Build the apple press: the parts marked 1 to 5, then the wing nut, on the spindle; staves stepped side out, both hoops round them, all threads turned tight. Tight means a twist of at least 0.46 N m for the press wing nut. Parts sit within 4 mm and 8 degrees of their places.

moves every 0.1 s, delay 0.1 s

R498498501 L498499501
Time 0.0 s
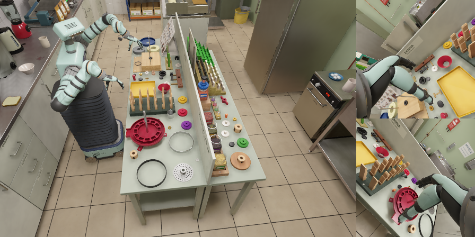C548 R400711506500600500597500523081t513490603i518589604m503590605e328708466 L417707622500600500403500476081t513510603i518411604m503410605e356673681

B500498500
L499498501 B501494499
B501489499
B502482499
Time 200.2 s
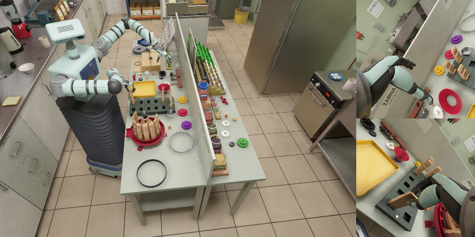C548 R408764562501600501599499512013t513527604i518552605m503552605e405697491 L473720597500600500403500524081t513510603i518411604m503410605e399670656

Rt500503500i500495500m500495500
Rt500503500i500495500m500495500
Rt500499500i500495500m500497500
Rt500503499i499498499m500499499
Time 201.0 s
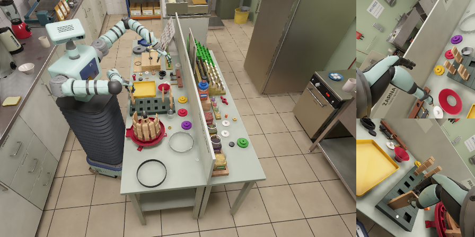C548 R408764562501600501599499512006t513529604i518548605m503547605e405697491 L473720597500600500403500524081t513510603i518411604m503410605e399670656

R498477499
R499470499
R502468496500499500500m500495498
R514473486499497501500
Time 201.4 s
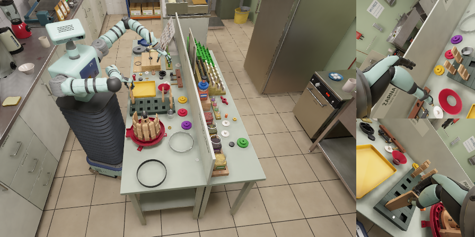C548 R408753562501600501599499513006t513529604i518548605m504548605e406689490 L473720597500600500403500524081t513510603i518411604m503410605e399670656

R526480475499495502500
R533486467499494502500
R536488464498492502500
R537489465497491502500e493507457
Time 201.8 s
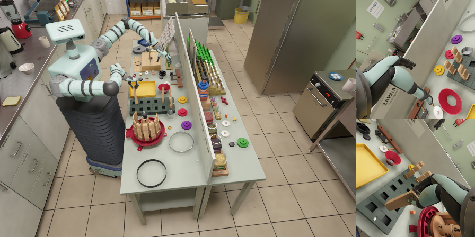C548 R422747549498600498597503522006t513529604i518548605m503548605e405688471 L473720596500600500403500524081t513510603i518411604m503410605e399670656

R537489466497491502500
R537490466497490502500
R538490466496489502500
R538490465496489502500
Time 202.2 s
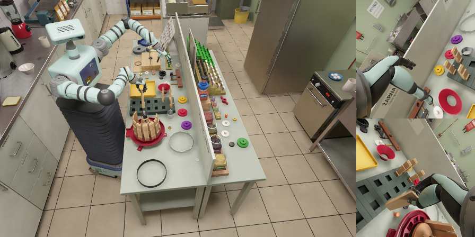C548 R440743535494600493593508537006t513529604i518548605m503548605e402689457 L473720597500600500403500524081t513510603i518411604m503410605e399670656

R536491464496490502500
R534493462496490502500
R533495460496490501500
R531497459497491501500
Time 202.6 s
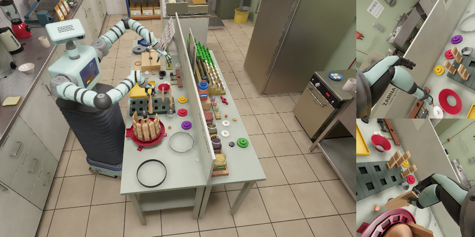C548 R456740518492599486586514550006t513529604i518548605m503548605e399690450 L473720596500600500403500524081t513510603i518411604m503410605e399670656

R527500459497492501500
R519505463497493500500
R510509471498495500500
R502508483
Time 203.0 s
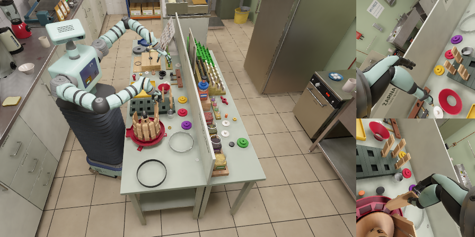C548 R466743503492598482580517558006t513529604i518548605m503548605e397694446 L473720596500600500403500524081t513510603i518411604m503410605e399670656

R498504492499499500500
R497501497
hold
hold
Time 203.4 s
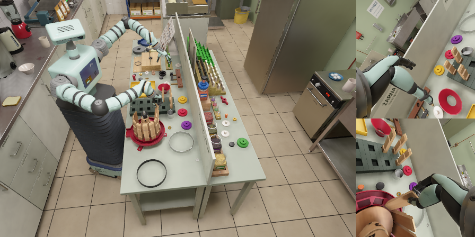C548 R465744501492598481580517558006t513529604i518548605m503548605e396695445 L473720597500600500403500524081t513510603i518411604m503410605e399670656

hold
hold
R498503497500498498500
R497507495500497498500
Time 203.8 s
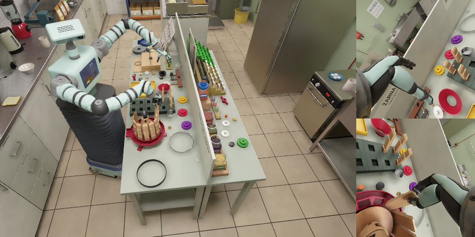C548 R465745501493598481579517558006t513529604i518548605m503548605e396695445 L473720597500600500403500524081t513510603i518411604m503410605e399670656

R497506496501498499500
R498503499
R499501502
R500500504
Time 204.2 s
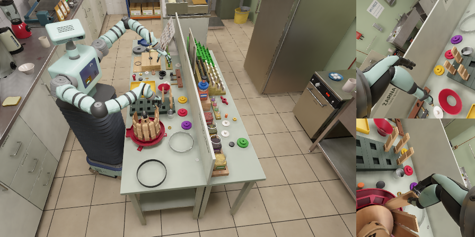C548 R465748500495598482578515561006t513529604i518548605m503548605e395697444 L473720596500600500403500524081t513510603i518411604m503410605e399670656

R500499504501500500500
R500499500503500500500
R500501490508500500500
R499502481512500500500
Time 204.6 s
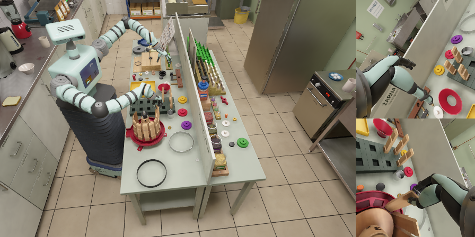C548 R466748500494599487578512561006t513529604i518548605m503548605e394699443 L473720597500600500403500524081t513510603i518411604m503410605e399670656

R494504481510500497500
R489506486507501494500
R489506491505500494500
R492506494503500496500
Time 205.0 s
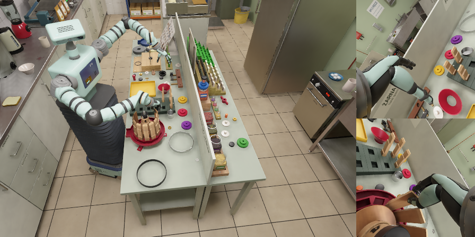C548 R463751494501600500578500562006t513529604i518548605m503548605e387705434 L473719596500600500403500524081t513510603i518411604m503410605e399670656

hold
R498500499
hold
hold
